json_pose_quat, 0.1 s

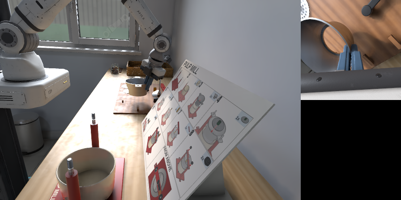R 576 62 961, -25 23 -94, 69 -64 -34, 2. Base. Camera 541 -743 1202, 7 93 -36, 100 -5 6
{"arm": {"position": [0.576, 0.062, 0.961], "rotation": [0.159, -0.902, -0.396, 0.068], "gripper": 0.002}, "base": [0.000, 0.000, 0.000]}

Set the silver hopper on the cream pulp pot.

{"arm": {"position": [0.569, 0.045, 0.963], "rotation": [0.161, -0.902, -0.395, 0.068], "gripper": 0.000}}
